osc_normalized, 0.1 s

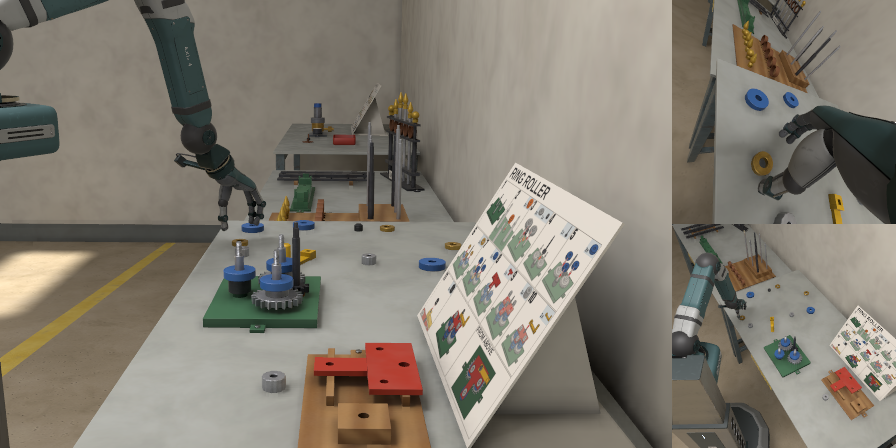R 592 -123 55, 0 0 -100, 97 -25 0, 69, tips 15 5 124, 24 89 126, 6 89 126. Base. Camera -705 -1114 437, 85 48 -23, 50 -87 1

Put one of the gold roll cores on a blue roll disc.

[0.003, -0.001, -0.025, 0.000, 0.000, 0.000, -0.39, 0.000, 0.019, 0.000, 0.000, -0.028, 0.000, 0.000, -0.020, 0.000, 0.000, 0.000, 0.000]
